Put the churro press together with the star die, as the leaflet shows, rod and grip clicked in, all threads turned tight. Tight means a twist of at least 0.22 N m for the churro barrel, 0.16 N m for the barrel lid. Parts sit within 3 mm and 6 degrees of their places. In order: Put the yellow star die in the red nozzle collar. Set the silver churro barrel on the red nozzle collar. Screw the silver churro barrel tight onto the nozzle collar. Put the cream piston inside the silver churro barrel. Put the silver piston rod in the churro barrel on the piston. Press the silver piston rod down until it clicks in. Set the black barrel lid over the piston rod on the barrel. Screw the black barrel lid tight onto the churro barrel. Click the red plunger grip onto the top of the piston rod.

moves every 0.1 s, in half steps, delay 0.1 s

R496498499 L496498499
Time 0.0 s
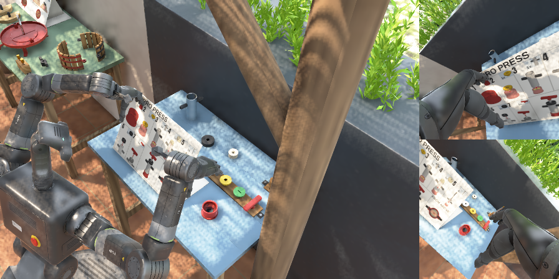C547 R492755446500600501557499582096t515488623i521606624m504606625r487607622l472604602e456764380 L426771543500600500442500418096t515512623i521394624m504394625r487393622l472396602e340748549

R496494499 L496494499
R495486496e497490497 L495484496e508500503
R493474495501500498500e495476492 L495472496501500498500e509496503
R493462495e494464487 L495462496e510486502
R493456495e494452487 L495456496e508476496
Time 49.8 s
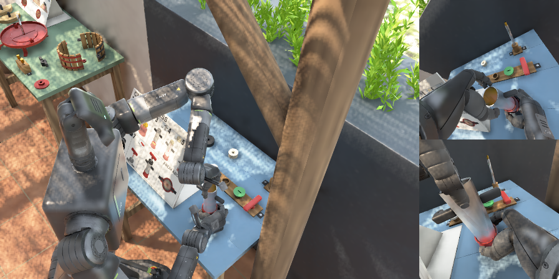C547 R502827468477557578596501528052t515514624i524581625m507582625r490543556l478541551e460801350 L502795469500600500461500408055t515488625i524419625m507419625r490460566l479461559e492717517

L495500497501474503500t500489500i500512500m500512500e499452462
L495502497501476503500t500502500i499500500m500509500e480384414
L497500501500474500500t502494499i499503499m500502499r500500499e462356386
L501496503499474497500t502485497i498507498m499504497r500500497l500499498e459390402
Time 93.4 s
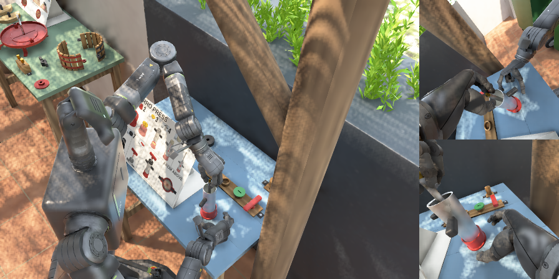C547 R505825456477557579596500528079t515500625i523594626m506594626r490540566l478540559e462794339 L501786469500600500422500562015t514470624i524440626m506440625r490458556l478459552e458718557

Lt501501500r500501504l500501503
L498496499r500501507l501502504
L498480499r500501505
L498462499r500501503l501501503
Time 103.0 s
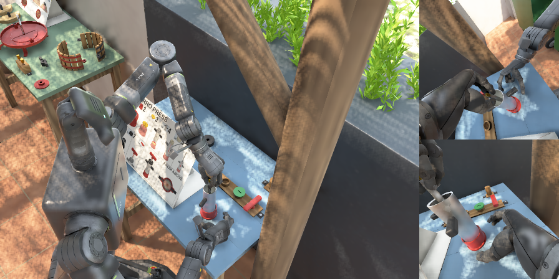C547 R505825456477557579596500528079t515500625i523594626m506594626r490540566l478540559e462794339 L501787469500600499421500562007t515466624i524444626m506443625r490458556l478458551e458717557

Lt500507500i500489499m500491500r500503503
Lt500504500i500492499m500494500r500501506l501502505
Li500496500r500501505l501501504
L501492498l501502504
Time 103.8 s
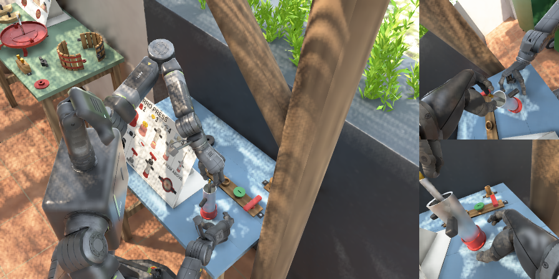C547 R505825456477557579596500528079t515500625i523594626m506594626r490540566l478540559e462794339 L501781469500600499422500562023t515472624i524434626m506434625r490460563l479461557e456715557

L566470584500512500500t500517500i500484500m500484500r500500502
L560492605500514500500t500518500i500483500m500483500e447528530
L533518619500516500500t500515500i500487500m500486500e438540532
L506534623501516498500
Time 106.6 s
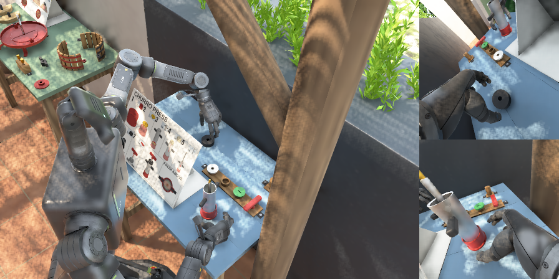C547 R505825456477557579596500528079t515500625i523594626m506594626r490540566l478540559e462794339 L500817561500600500448500585077t515499624i524408626m506408625r490460566l479462559e423736569

L501550498
Re499502502 L501542498e521514497
L499534497e515516496
L497520496
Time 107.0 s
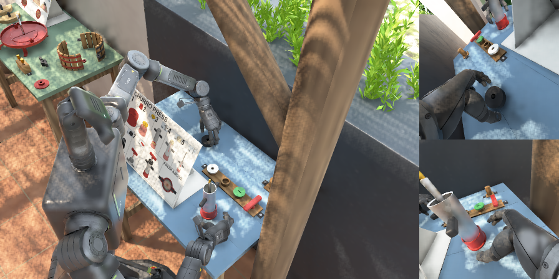C547 R505825456477558578596500528079t515500625i523594626m506594626r490540566l478540559e462794339 L501827561500600500448500585077t515499624i524408626m506408625r490460566l479462559e429737569

hold
L501498498
Lt500497500i500501500m500503500
Lt500491500i500507500m500508500
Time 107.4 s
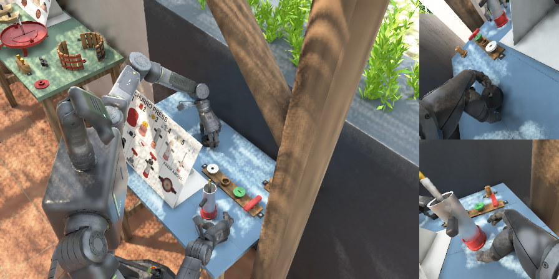C547 R505825456477557579596500528079t515500625i523594626m506594626r490540566l478540559e461794339 L501830561500600500448500585077t515499624i524408626m506408625r490460566l479462559e430739569

Lt500488500i500511500m500512500
Lt500488500i500511500m500512500
Lt500489500i500511500m500512500
Lt500502500i500512500m500500499
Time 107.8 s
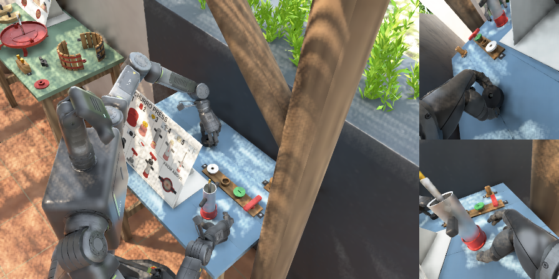C547 R505825456477557579596500528079t515500625i523594626m506594626r490540566l478540559e461794339 L501830561500600500448500585055t515489624i524419626m506419626r490460566l479462559e430739569

Lt501493500i499502500m500503499r500500499l500499500
Lt502482498i499503499m500506498r500500497l501499498
Lt502472496i499506499m500510498
Lt501476496i499509498r500500497l501500497
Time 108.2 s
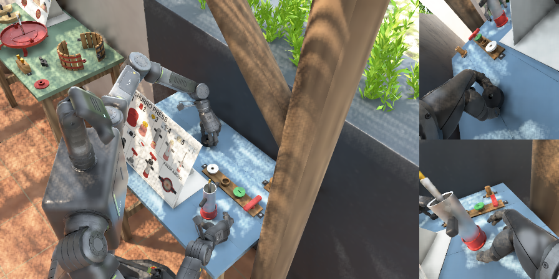C547 R505825456477557579596500528079t515500625i523594626m506594626r490540566l478540559e461794339 L501830561500600500448500585053t515488625i524420626m506420625r490460564l479461558e430739569

Lt501476496i499513498m500514497r500500497
Ll500500498
Lr500500497l500500498
hold
L499484497i498511498r500499497l500499498
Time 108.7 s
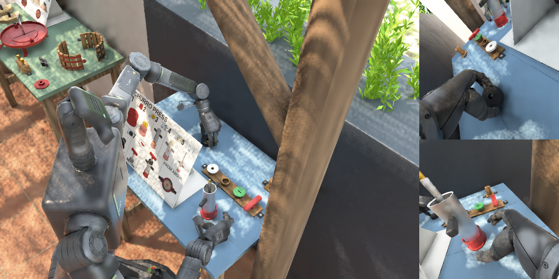C547 R505825456477557579596500528079t515500625i523594626m506594626r490540566l478540559e461794339 L501830561500600500448500585052t515487625i524421625m506421625r490460561l479461555e429739569

L499460497
L505436485500492500500r500499498l500499498
L510428467500480500500
L521424443500464500500
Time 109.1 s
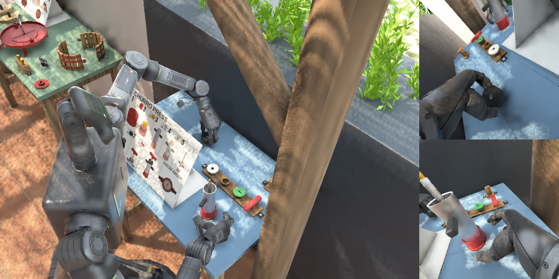C547 R505825457477557579596500528079t515500625i523594626m506594626r490540566l478540559e461794339 L501824560500600500446500584051t515487625i524421625m506421625r490459558l479460553e426737569

L528422425500452500500t501475495i499511499r499499499l500499499
L533418414500446500500
L533420414500444500500
L532424417500444500500r500498499
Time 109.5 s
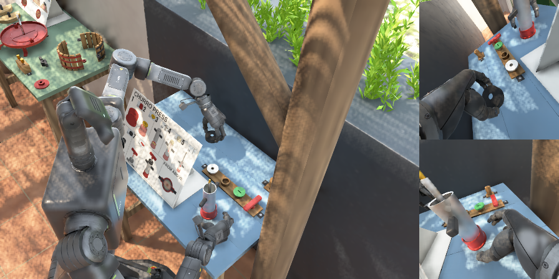C547 R505825456477557579596500528079t515500625i523594626m506594626r490540566l478540559e461794339 L506809547500600501424499565051t515487624i524421625m506421625r490458557l478459551e417736570

L533424418498444499500
L534424417498444499500
L533422414499444502500
L532420407499440502500
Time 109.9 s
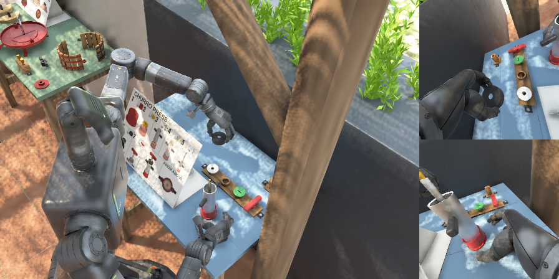C547 R505825456477557579596500528079t515500625i523594626m506594626r490540566l478540559e462794339 L513794531500600500405500533051t515487624i524421625m506421625r490457556l478458551e419735570

Re500502500 L523424398500438500500e601474485
L511430387500436500500e620462474
L490444384500440500500e627456460
L475458379500444500500e639456439
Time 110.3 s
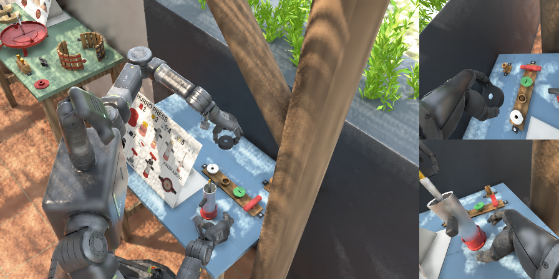C547 R505825456477558578596500528079t515500625i523594626m506594626r490540566l478540559e461794339 L517779511499600500400499492051t515487624i524421625m506421625r490457556l478458551e439730567

L459474380500448500500e637456425
L449484381500452500500e635456406
L444492388499458502500e623454391
L446494396499462502500e603436381
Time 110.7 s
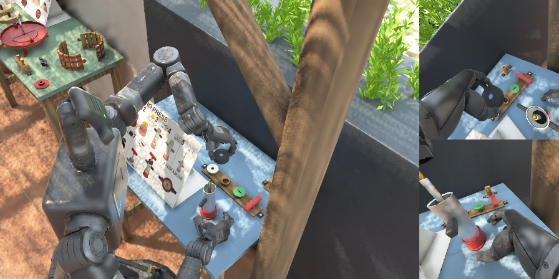C547 R505825456477557578596500528079t515500625i523594626m506594626r490540566l478540559e462794339 L510773487500600500410500457051t515487624i524421625m506421625r490457556l478458551e466721552

L456494416499470502500e571430397
L468496442499478502500e541440417
L482498469499488502500e518464453
hold
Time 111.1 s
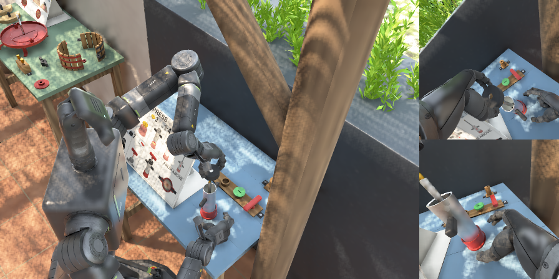C547 R506825456477557579596500528079t515500625i523594626m506594626r490540566l478540559e462794339 L502772470500600500421500439051t515487624i524421625m506421625r490457556l478458551e482709532

L497498501
hold
hold
Lt500476496
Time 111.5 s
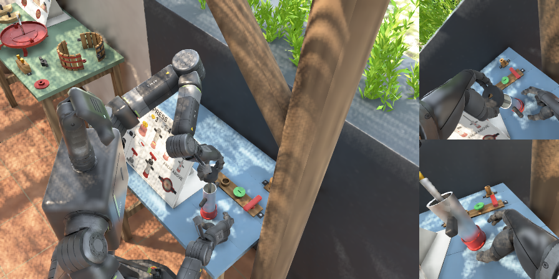C547 R505825456477557579596500528079t515500625i523594626m506594626r490540566l478540559e462794339 L501772469500600500422500437051t515487624i524421625m506421625r490457556l478458551e482707529

hold
hold
hold
hold
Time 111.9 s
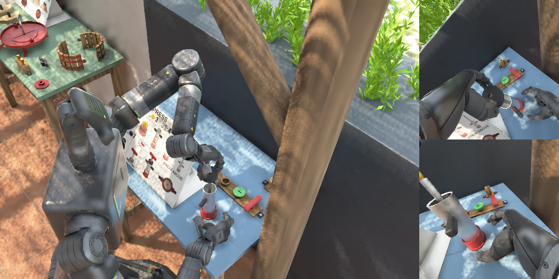C547 R505825456477557579596500528079t515500625i523594626m506594626r490540566l478540559e462794339 L501772469500600500422499437051t514487624i524421625m506421625r490457556l478458551e482707529

hold
L497500501
hold
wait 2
R489506517t500499500i500501500 L498520499t502471494i499513498m499515496e503496490
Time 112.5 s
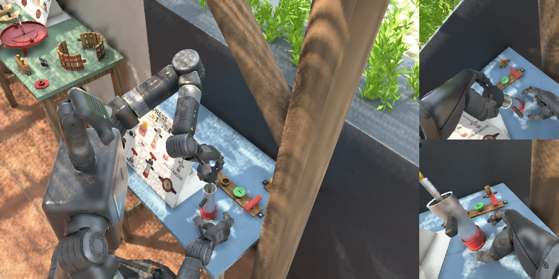C547 R505825456477557579596500528079t515500625i523594626m506594626r490540566l478540559e462794339 L501772469500600500422499437051t514487624i524421625m506421625r490457556l478458551e482707530

R482512536t500509501i500497500m500496500r500500499l501500500 L499540497t503464491i499516497m499518495e507496486
R478514545t500501500i501500500m500499500r500501500 L501546498t503463490i499517497m499519494e510504485
R482510540t500508500i500497500m500496499r500500499 L500538500t503462490i498518497m500520494
R485504535t501519499i500491500m500490499r500500497l500500498 L500532500
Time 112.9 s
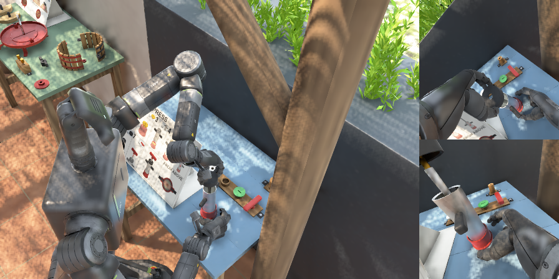C547 R503827463477557579596500528074t515503625i524593626m506592625r490540566l479540559e460798344 L501779469500600500422499438051t514487624i524422625m506421625r490457556l478458551e483707528

R490500530t500500499i500500499m500499500r499500500l500499500 L498528499
R493498519t500491499m500505500r500500501 L496526498
Rt499486499 L498522499
Rt500493500m500503500l500500501 L498514499
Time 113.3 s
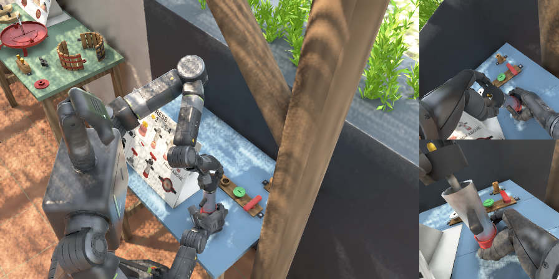C547 R501827468477557578596500528071t515505624i524592625m506591625r490540566l479539559e459801350 L501785469500600500422499437051t514487624i524422625m506421625r490457556l478458551e485711527

Rt500498500
hold
Rt500504500i500495500m500497500
Rt500506500i500493500m500495500
Rt500506500i500493500m500495500
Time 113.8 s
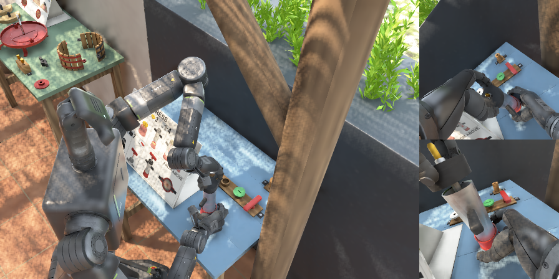C547 R501827468477557579596500528075t515502624i524591625m506592625r490540566l479539560e459801350 L501787469500600500422499437051t514487624i524422625m506421625r490457556l478458551e486712526

Rt500505500i500493500m500495500
Rt500505500i500498500m500495500
Rt500505500m500495500
Rt500505500m500495500
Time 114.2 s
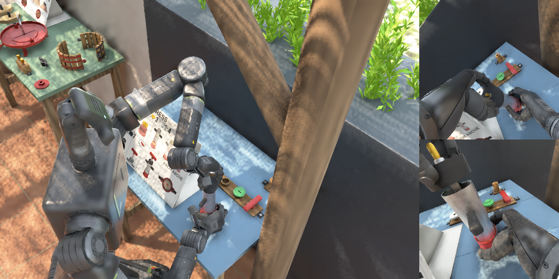C547 R501827468477557579596500528061t515509624i524584625m506585625r490540566l479539560e459801350 L501787469500600500422499437051t514487624i524422625m506421625r490457556l478458551e486712526

Rt500504500m500500501
Rt500505500i500496501m500498500
Rt501519498i499490500m500491498r500501498l500501498
Rt502531494i499483499m499483496r500500497l501500497
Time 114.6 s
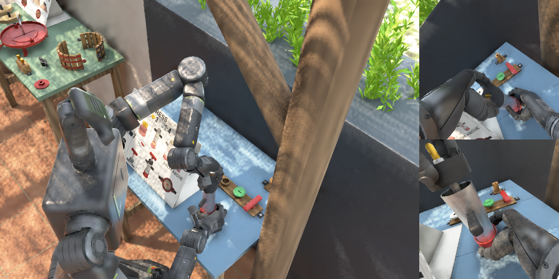C547 R501827468477557579596500528056t515512624i524583625m506583626r490540566l479539560e459801350 L501787469500600500422499437051t514487625i524422625m506421625r490457556l478458551e486712526

Rt503535491i499482497m499482495l501500497
Rt503536491i498481497m499480495r500500497l501501497
Rt503536490i498481497r500500497l501500498
Rm500481495l500500498
Rr500500497l500500498
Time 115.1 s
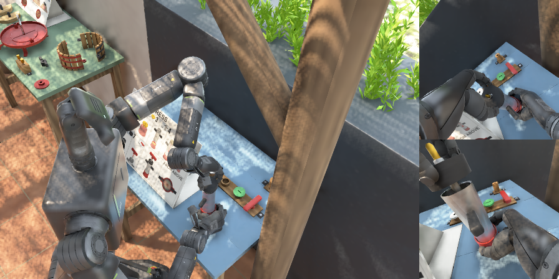C547 R501827468477557579596500528052t515514624i524581625m506581625r491540561l479540555e459801350 L501787469500600500422499437051t514487625i524422625m506421625r490457556l478458551e486712526

Lt504462489
Rr499501497l500501498
L499502497t504466491i498516497m500518495
L499512497t503469493i498514498m500517496
Rr500501499l500501499 L498520499t502472494i498513498m500516496
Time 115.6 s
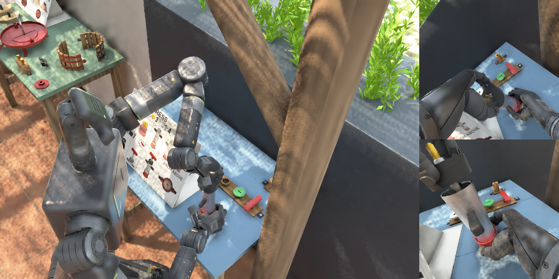C547 R501827468477557579596500528052t515514624i524581625m506581625r490541558l479541552e459801350 L501787469500600500422499437051t515487624i524422625m506421625r490457556l478458551e486713526

L498522499t501473495m500515497
L498516499t501474495i499512498m500514496
Rr500501499 L500508500t501475496m500514497
L500502500500516500500i499511499m500513497
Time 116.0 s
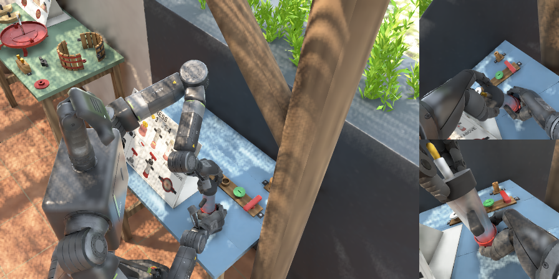C547 R501827468477557579596500528052t515514624i524581625m506581625r490541557l478542552e459801350 L501791468499600499422499438051t515488624i524422625m506421625r490457556l478458551e487715526

L499502497500544500500t502475496i499510499e480488532
L499502497500578500500t502475496
L499502497501608498500e433496592
L496504498501620498500
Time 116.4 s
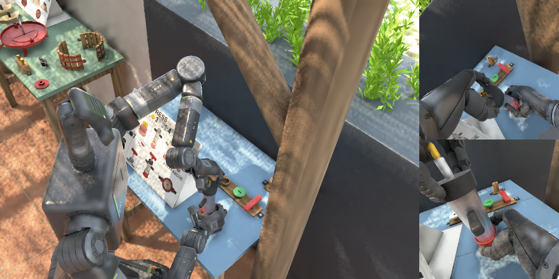C547 R501827468477557579596500528052t515514624i524581625m506581625r490542556l478542551e459801350 L501791468499600499408499461052t515488624i524422626m506422625r490457556l478458551e483714532

L495504497500620500500e406508601
L496502498498612499500
L495502496498596499500e435494551
L495504496498582499500e459470520
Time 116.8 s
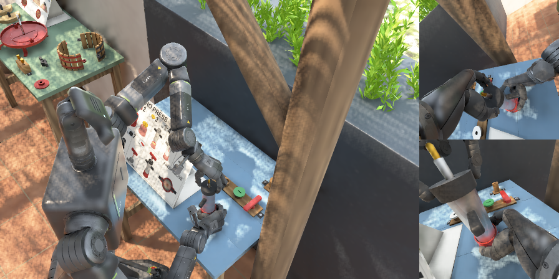C547 R501827468477558578596500528052t515514624i524581625m506581625r490542556l478542551e459801349 L501791468499600501408498538051t515488624i524422626m506421625r490457556l478458551e466714550

L495504497500574500500
L496504498500568500500
L496502498498562499500t502476496e499482493
L498502499498556499500e502516505
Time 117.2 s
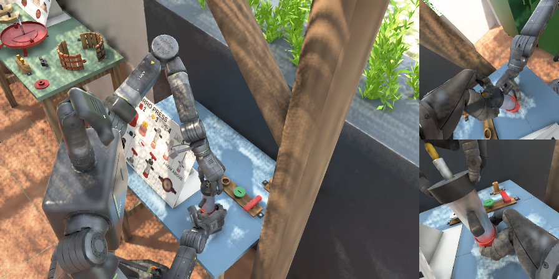C547 R501827468477557579596500528052t515514624i524581625m506581625r490542556l478542551e459802350 L501791468500600501439499580051t515488624i524422626m506421625r490457556l478458551e461707551

L498504499499554502500e504554520
L496504498499554502500e506568521
L495502497499566502500e512580517
L494502499499582502500e525588503
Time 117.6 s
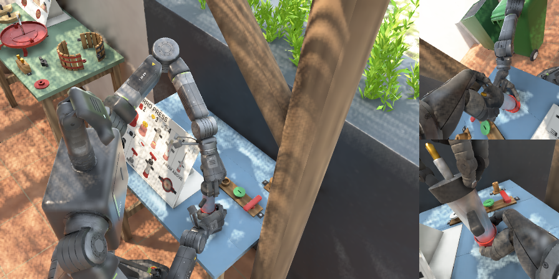C547 R501827468477558579596500528052t515514624i524581625m506581625r490542556l478542551e459801350 L501791468500600501473499596051t515488624i524422626m506422625r490457556l478458551e461714554

L494502499499596502500
L494504499499610502500
L494504499499624502500
L496502500499630502500e578518427
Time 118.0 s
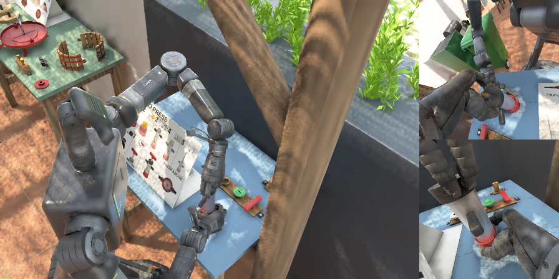C547 R501827468477558578596500528052t515514624i524581625m506581625r490542556l478542551e459802350 L500791468501600501534498594051t515488624i524422626m506421625r490457556l478458551e469726551

L495502502499632502500
L496502503499632502500e570500412
L496502503501628503500e563488408
L497502501502612501500
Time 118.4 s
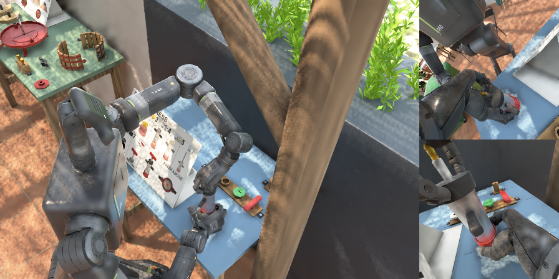C547 R501827468477557579596500528052t515514624i524581625m506581625r490542556l478542551e459801350 L500791469502600500594499534051t515488624i524422626m506422625r490457556l478458551e483729536

L497502501502590501500e531488442
Re505500498 L496502503501554503500
hold
hold
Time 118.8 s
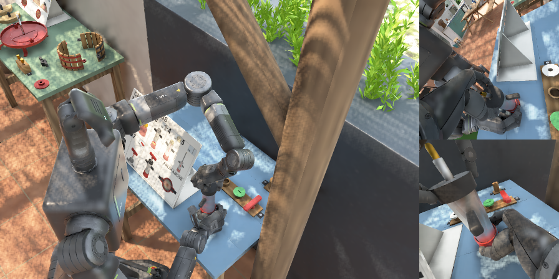C547 R501827468477557579596500528052t515514624i524581625m506581625r490542556l478542551e459802350 L500792469501600499596499473052t515488624i524422626m506422625r490457556l478458551e490726524

hold
hold
L499500497502502501500t501488499i499505500m500506499
L502498496502504501500t501500500i500500501m500501500
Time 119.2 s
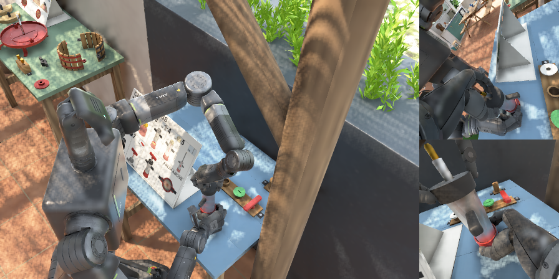C547 R501827468477557579596500528052t515514624i524581625m506581625r490542556l478542551e459801349 L500792469501600499596499471052t515488624i524422626m506422625r490457556l478458551e490726524

L501498498501504503500t500501500i500499500m500499500
L500500500499500502500t500501500i500499500m500499500
L498500499500474500500t499502500i500498499m500498500
L498498499500442500500t499502500i500497500m500497500
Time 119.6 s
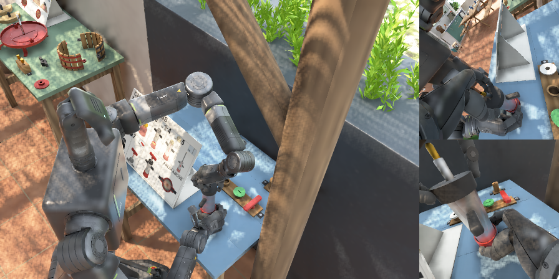C547 R501827468477557579596500528052t515514624i524581625m506581625r490542556l478542551e459801349 L501792468500600500596500471056t516491624i524420626m506420625r490457556l478458551e491726523

L498498499500408500500t500507500i500491500m500491500r500502504l501502502
L497498501500386500500t500504500r500501503l501502503e454506575
L497498501500376500500i499495499m500495500r500502507l500502505
L497496501500374500500r500500504l500501504e431494586
